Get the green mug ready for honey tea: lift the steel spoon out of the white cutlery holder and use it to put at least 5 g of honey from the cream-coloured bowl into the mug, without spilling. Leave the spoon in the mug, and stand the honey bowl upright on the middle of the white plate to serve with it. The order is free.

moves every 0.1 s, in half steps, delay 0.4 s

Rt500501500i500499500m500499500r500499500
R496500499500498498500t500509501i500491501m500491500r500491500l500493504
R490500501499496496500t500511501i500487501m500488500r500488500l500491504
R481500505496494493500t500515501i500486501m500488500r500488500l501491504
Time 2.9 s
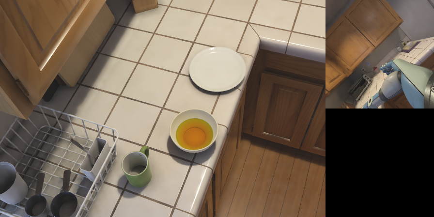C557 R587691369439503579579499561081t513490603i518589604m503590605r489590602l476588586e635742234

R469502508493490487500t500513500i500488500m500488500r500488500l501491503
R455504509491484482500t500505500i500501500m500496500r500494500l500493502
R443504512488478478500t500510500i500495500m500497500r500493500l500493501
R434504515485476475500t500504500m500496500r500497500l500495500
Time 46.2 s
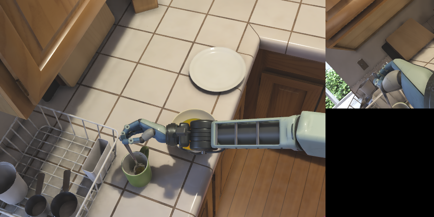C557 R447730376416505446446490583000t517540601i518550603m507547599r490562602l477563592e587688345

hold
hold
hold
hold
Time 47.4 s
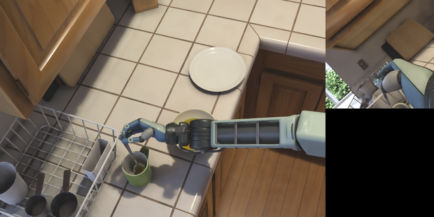C557 R446729377416505446446491584000t517540601i518550603m507547599r490562602l477563592e587688345

R478484536471500485500
R484488533471504485500
R489494530471506485500
R493498529472508486500
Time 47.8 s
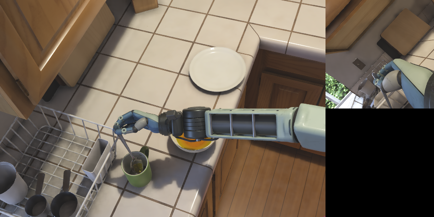C557 R442726383417503444444510583000t517540601i518550603m507547599r490562602l477563592e586689347

R497504528474510486500
R498506523474510486500e490502501
R500508523474512486500
R501510518474512486500
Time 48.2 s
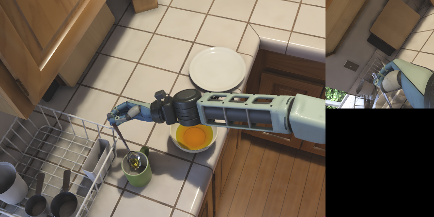C557 R438724390416501446450534579000t517540601i518550603m507547599r490562602l477563592e584690352

R503510522474512486500
R505512519474512486500
R507516519472512486500
R510518516470514489500
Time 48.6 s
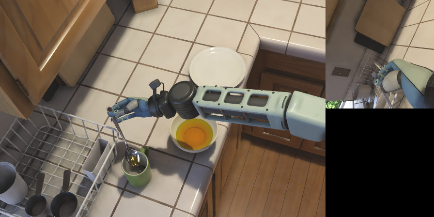C557 R437726396412501453461554574000t517540601i518550603m507547599r490562602l477563592e582691353

R514520513468516489500
R516522513468516489500
R517522510473514490500
R517520508475514492500
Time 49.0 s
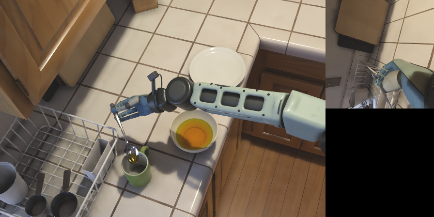C557 R438730401408501461474572564000t517540601i518550603m507547599r490562602l477563592e579691352

R513512503482510494500
R508508500487506497500
R504502499493504498500
R504500499
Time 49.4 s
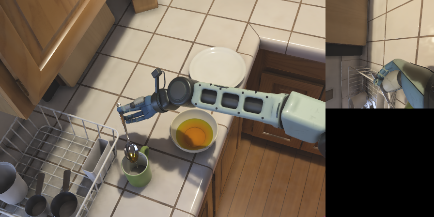C557 R441735405404501472486586550000t517540601i518550603m507547599r490562602l477563592e579691351

R504498499
R507496502
R519496510500498500500
R534498522
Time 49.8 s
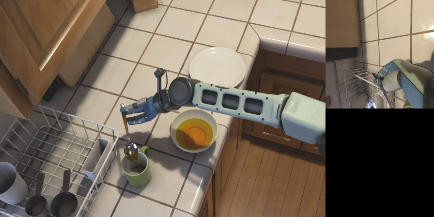C557 R442737405403501476491590543000t517540601i518550603m507547599r490562602l477563592e579691350

R552498536500496502500
R566496547500494502500
R576496555
R578496557502496500500
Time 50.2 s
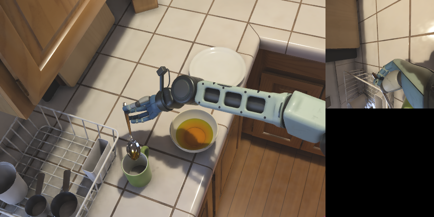C557 R445737407403501476491590543000t517540601i518550603m507547599r490562602l477563592e580691351

R578498557502494500500
R581498558500494500500
R573494554504494501500
R567490547509496502500
